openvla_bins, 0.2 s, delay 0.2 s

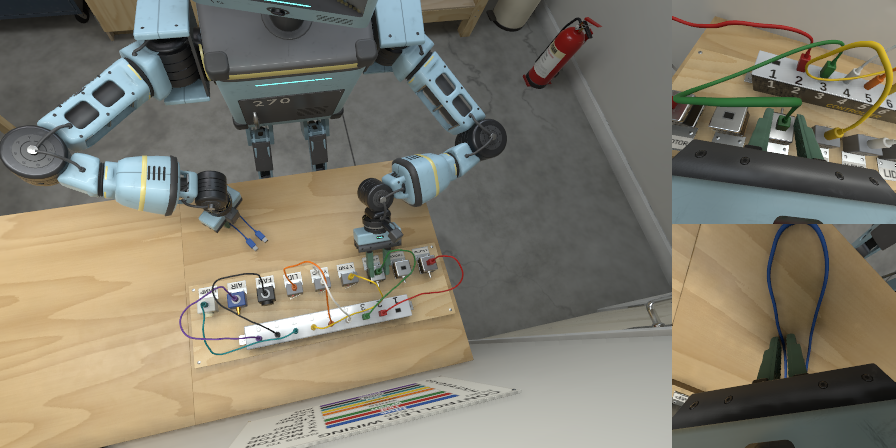R -302 -7 1012, -9 33 94, 50 -80 33, 10. L 112 122 941, 9 92 38, -97 16 -16, 30. Base. Camera 1847, 9 -33 -94

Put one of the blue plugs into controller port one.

128 126 123 128 128 128 0 128 127 127 128 128 128 69 128 128 128
